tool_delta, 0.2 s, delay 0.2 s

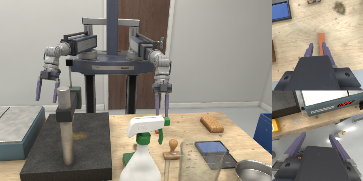R -422 426 951, -8 91 -41, -98 0 20, 80. L 135 425 840, 3 90 -43, -100 0 -7, 29. Camera 492, 2 35 94, 100 -5 0

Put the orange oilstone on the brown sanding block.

R500500500 L501518500499500502526
